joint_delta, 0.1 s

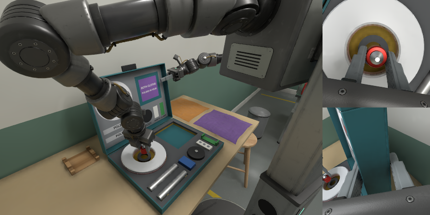R joints 58 11 -81 75 -21 14 59, 554 156 261, 6 96 -26, 99 -10 -13, 40. L joints 55 79 -120 122 -12 -24 54, 264 390 79, 21 -27 -94, -79 -62 0, 30. Torso joints 899. Base. Camera -225 582 546, 77 -43 -47, -48 -88 2

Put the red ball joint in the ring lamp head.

R500501500503500498500499 L485480490476529504491494 B500500500
